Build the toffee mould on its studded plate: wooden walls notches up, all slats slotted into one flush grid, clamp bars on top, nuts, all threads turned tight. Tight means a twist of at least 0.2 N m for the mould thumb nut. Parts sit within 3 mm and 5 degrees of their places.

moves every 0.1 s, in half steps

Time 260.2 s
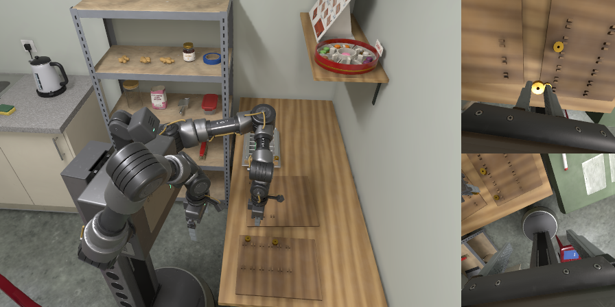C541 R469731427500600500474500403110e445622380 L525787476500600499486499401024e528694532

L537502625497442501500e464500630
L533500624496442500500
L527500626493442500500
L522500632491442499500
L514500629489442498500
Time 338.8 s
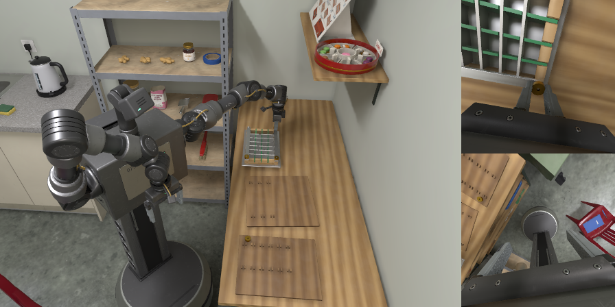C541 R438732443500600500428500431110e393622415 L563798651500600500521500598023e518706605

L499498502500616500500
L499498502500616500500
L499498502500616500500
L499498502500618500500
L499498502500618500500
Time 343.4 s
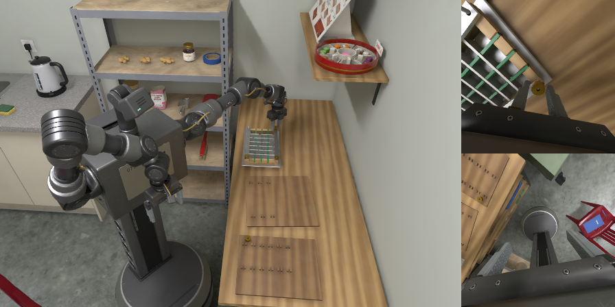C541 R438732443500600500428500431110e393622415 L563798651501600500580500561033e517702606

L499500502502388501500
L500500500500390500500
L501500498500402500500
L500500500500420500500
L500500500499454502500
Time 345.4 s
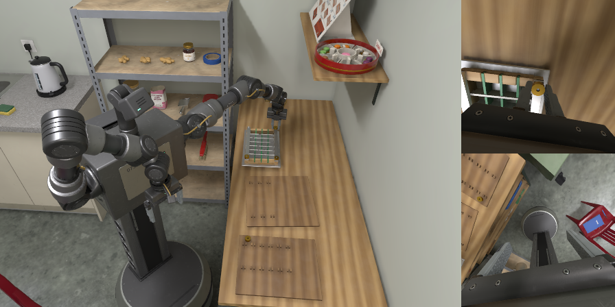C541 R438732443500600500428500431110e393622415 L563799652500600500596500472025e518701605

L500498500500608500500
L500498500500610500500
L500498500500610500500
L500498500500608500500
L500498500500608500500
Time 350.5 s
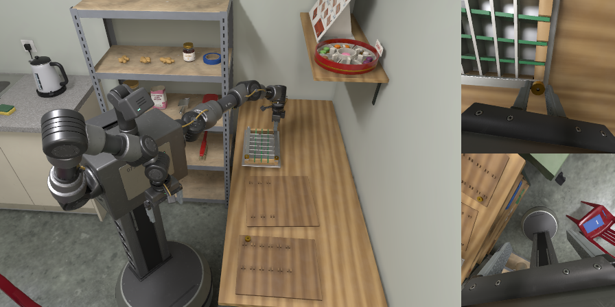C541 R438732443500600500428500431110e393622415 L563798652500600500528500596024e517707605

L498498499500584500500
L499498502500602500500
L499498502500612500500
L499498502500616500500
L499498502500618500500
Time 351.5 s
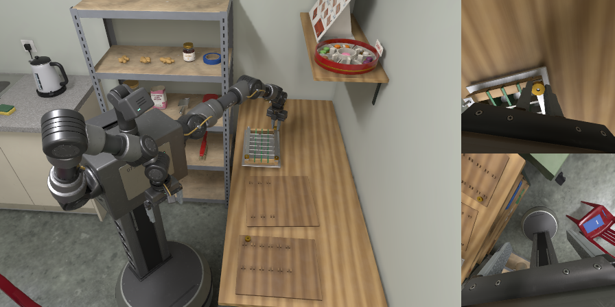C541 R438732443500600500428500431110e393622415 L563799651500600500584500446023e518701604

L500498500500618500500
L499498502500618500500
L500498500500618500500
L500498500500616500500
L500498500500616500500
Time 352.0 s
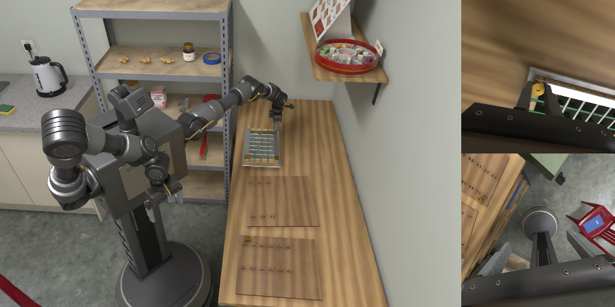C541 R438732443500600500428500431110e393622415 L563799652500600500486500401023e520701603

L500498500500616500500
L500498500500616500500
L500498500500616500500
L500498500500614500500
L500498500500600500500
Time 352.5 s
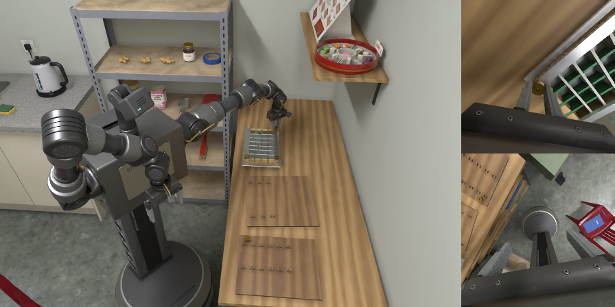C541 R438732443500600500428500431110e393622415 L563799652500600500408500460023e521706602

L500498500500582500500
L500498500500548500500
hold
hold
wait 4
L500496500
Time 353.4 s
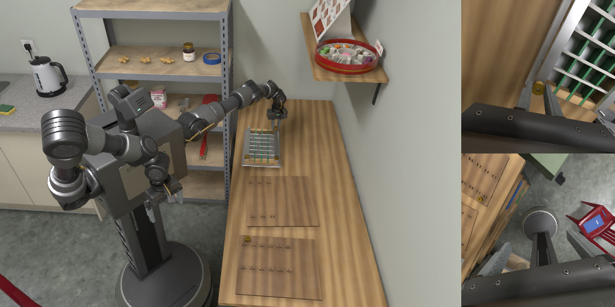C541 R438732443500600500428500431110e393622415 L563799652500600500401500488023e520708603

hold
hold
L500496500500478500510
L500496500500454500500
L500496500500422500500
L498500499500400500500
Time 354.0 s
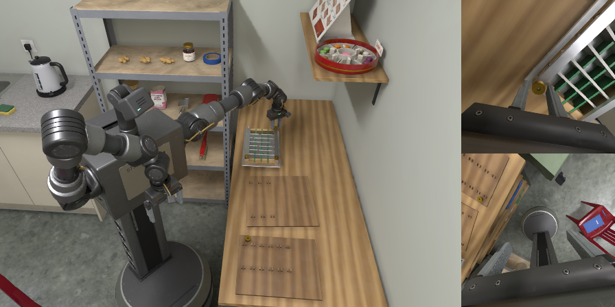C541 R438732443500600500428500431110e393622415 L563798652500600500413500451033e520706603

L499502497500388500500e504488498
L498500499500386500500
L500500500500384500500
L500498500500384500500
L500500500500386500500
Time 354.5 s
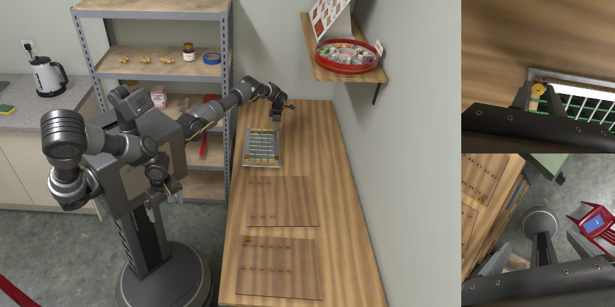C541 R438731443500600500428500431110e393622415 L563798652500600500496500400033e520702603

L498500499500386500500
L500498500500386500500
L499498502500386500500
L499500502502386501500
L500500500502384501500
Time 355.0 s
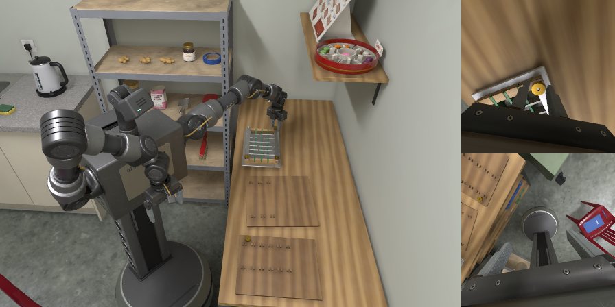C541 R438732443500600500428500431110e393622415 L563798652500600500582500443033e518700604

L500500500500386500500
L500500500500386500500
L500500500500386500500
L500498500500384500500
L498498499500386500500
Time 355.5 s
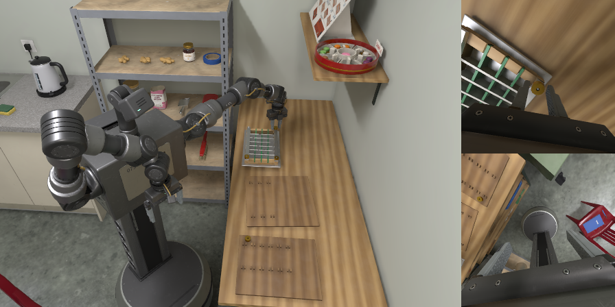C541 R438732443500600500428500431110e393622415 L563798652500600500591500541033e517702606

L498500499500388500500
L500500500500388500500
L500500500499388502500
L500500500499402502500
L500500500500420500500
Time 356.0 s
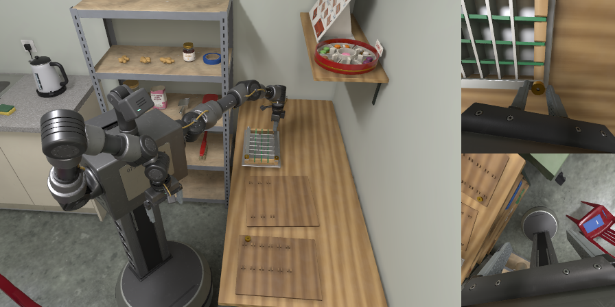C541 R438732443500600500428500431110e393622415 L563798652500600500522500598033e517706606

L500498500502454501500
L498498499500482500500
L498500499500498500500
hold
L500500500500504500467
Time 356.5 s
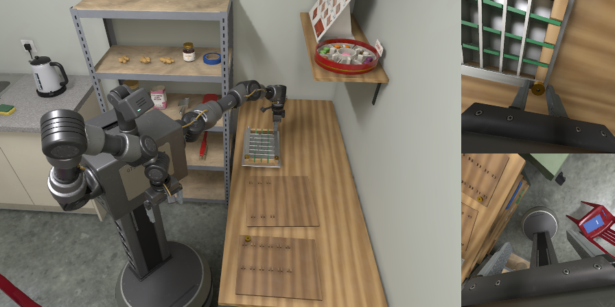C541 R438732443500600500428500431110e393622415 L563798652500600500508500600033e517707606

L500498500500518500500
L500498500500536500500
L500498500500562500500
L500498500500584500500
L500498500500602500500
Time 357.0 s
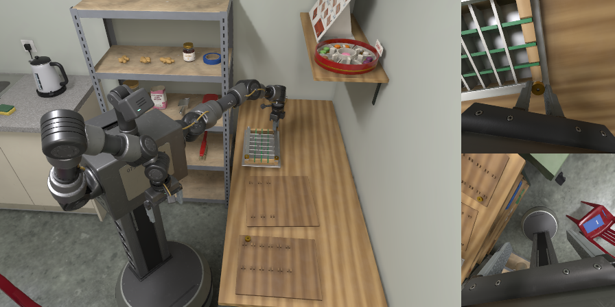C541 R438732443500600500428500431110e393622415 L563798652500600500554500584025e517705606

L500498500500612500500
L500498500500616500500
L500498500500618500500
L500498500500618500500
L500498500500618500500
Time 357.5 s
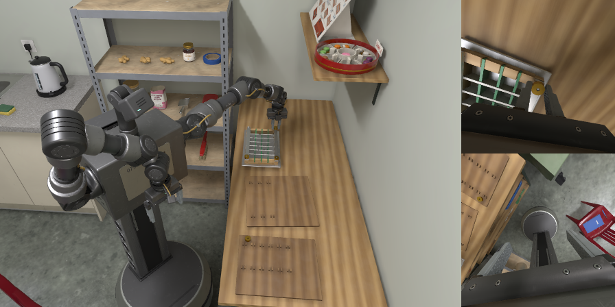C541 R438732443500600500428500431110e393622415 L563798652500600500600500496025e517702605

L500498500500618500500
L500498500500616500500
L500498500500618500500
L500498500500618500500
L500498500500618500500
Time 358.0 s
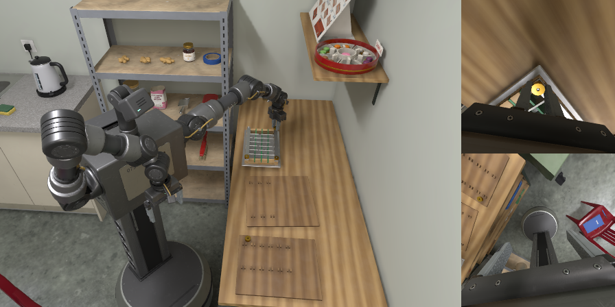C541 R438732443500600500428500431110e393622415 L563798652500600500547500412025e519701604

L500500500500616500500
L500500500500616500500
L500500500500618500500
L500500500500618500500
L500500500500616500500
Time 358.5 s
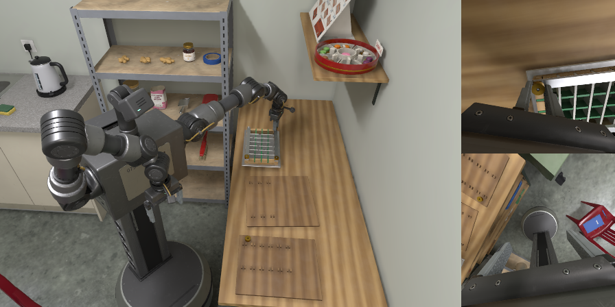C541 R438732443500600500428500431110e393622415 L563799652500600500448500415025e521704602

L500500500500618500500
L500500500500616500500
L500500500500600500500
L500500500500580500500
L500500500500548500500
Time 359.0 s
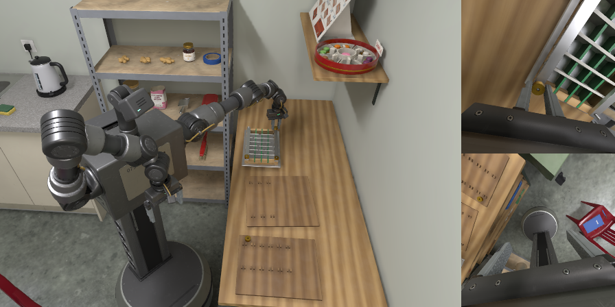C541 R438732443500600500428500431110e393622415 L563799651500600500402500480025e520708603

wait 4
L500500500500500500500
hold
hold
L500502500500478500510
L500500500500454500508
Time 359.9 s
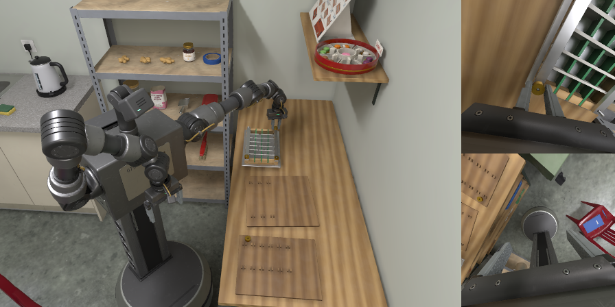C541 R438732443500600500428500431110e393622415 L563799651500600500401500483025e520708603

L500500500500422500500
L499500502500400500500
L498500499500388500500
L500498500500388500500
L500498500500386500500
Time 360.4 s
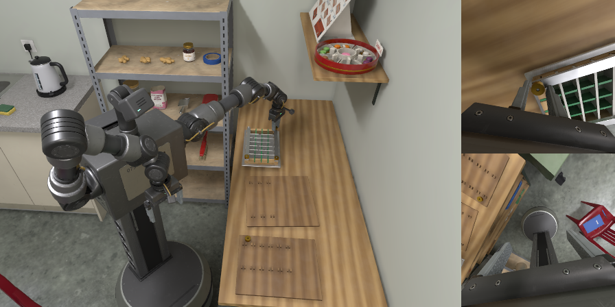C541 R438732443500600500428500431110e393622415 L563799652500600500447500415033e520704603

L500500500500386500500
L499500502502386501500
L499500502502388501500
L499498502501388498500
L500500500501386498500
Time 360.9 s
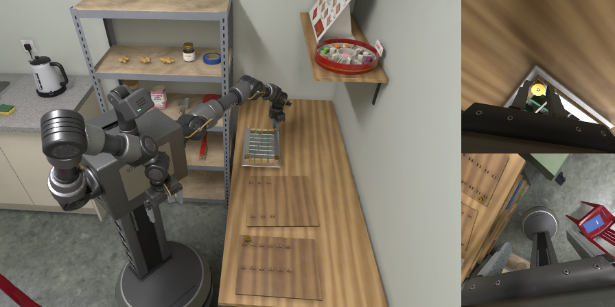C541 R438732443500600500428500431110e393622415 L563799652500600500544500410033e519701604

L500500500500386500500
L500500500499386502500
L500500500500388500500
L500500500500386500500
L500498500502386501500
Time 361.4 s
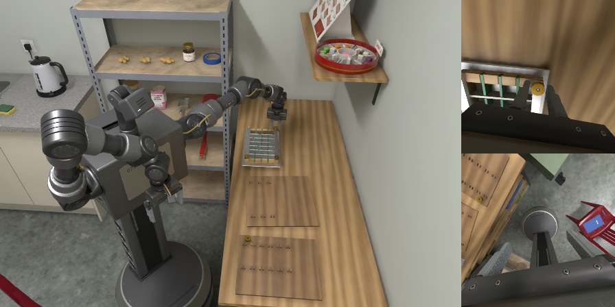C541 R438732443500600500428500431110e393622415 L563799652501600500599499489033e517702605

L498500499500388500500
L498500499500388500500
L499500502500386500500
L500500500499386502500
L501500498499390502500
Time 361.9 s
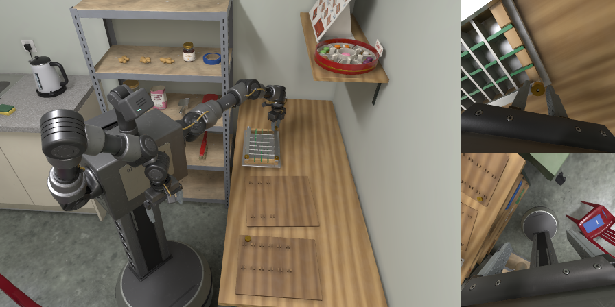C541 R438732443500600500428500431110e393622415 L563799652500600500570500572033e517705606

L501500498500402500500
L500498500500420500500
L497498501500454500500
hold
L500500500500498500500
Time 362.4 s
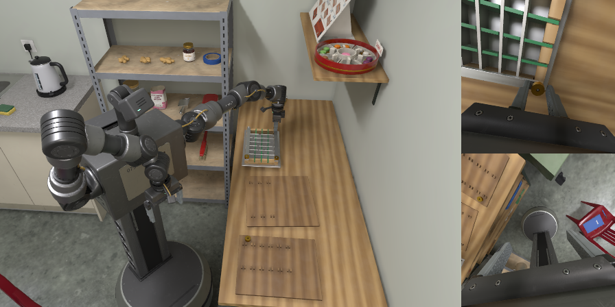C541 R438732443500600500428500431110e393622415 L563799652500600500510500600033e517707605

hold
hold
L500500500500516500467
L498500499500536500500
L498500499500562500500
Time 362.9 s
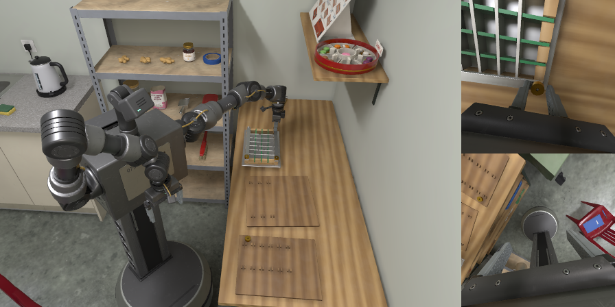C541 R438732443500600500428500431110e393622415 L563799652500600500521500598028e517707605

L500498500500582500500
L500498500500598500500
L500498500500606500500
L500498500500612500500
L500498500500614500500
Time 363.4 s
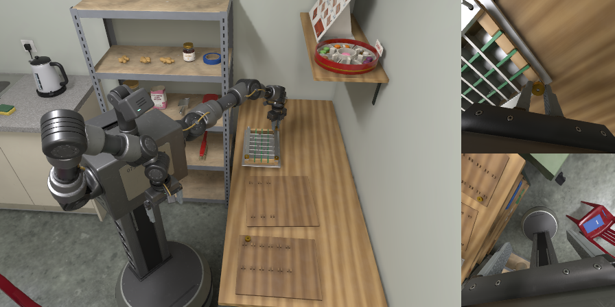C541 R438732443500600500428500431110e393622415 L563799652500600500587500549023e517704605

L500498500500614500500
L500498500500614500500
L500498500500612500500
L500498500500612500500
L500498500500614500500
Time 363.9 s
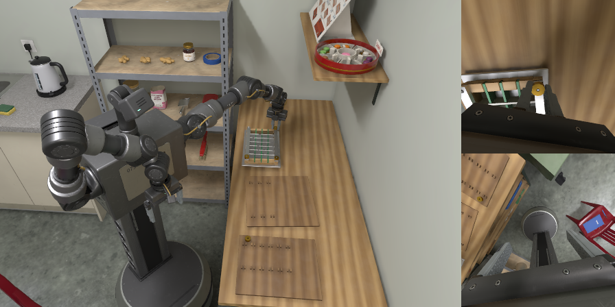C541 R438732443500600500428500431110e393622415 L563799652500600500593500462023e518701604

L500498500500614500500
L500498500500612500500
L500498500500612500500
L500498500500612500500
L500498500500612500500
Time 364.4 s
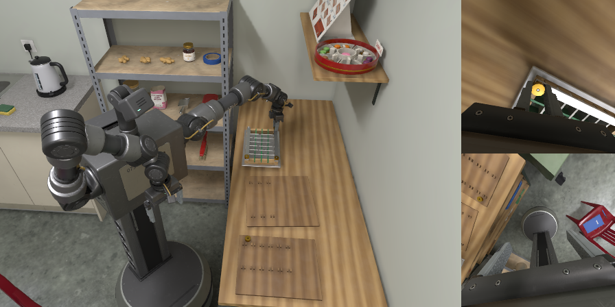C541 R438732443500600500428500431110e393622415 L563799652500600500508500400023e520702603

L500498500500612500500
L500498500500612500500
L500498500500612500500
L500498500500610500500
L500498500500598500500
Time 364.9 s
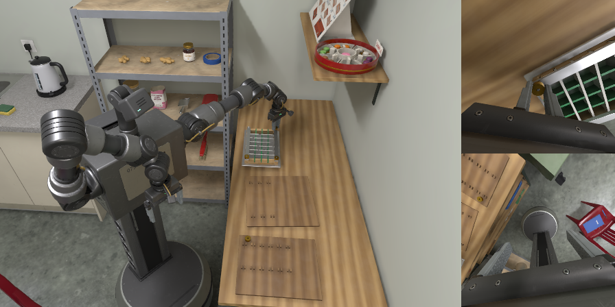C541 R438732443500600500428500431110e393622415 L563799651500600500421500439023e521706602

L498498499500578500500
L498498499500544500500
L498498499500516500500
hold
hold
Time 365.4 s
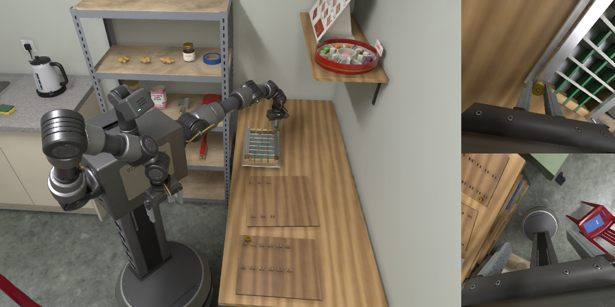C541 R438732443500600500428500431110e393622415 L563799651500600500404500472023e520708603

L500498500500512500500
L500498500500522500500
L500498500500528500500
L500498500500528500500
L500498500500528500500
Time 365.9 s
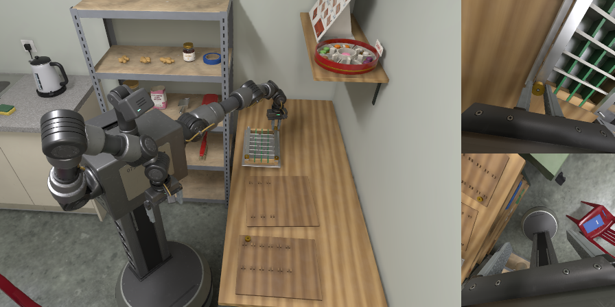C541 R438732443500600500428500431110e393622415 L563799651500600500401500489023e520709603

L500498500500528500500
L499498502500528500500
L499498502500528500500
L500498500500522500500
L500498500500514500500
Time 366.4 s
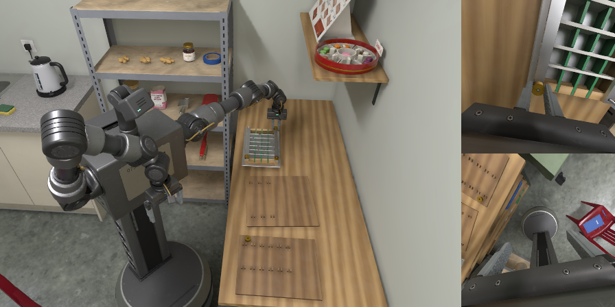C541 R438732443500600500428500431110e393622415 L563799652500600500401500511023e520709603

L500500500500500500500
hold
hold
hold
hold
L500500500500512500500
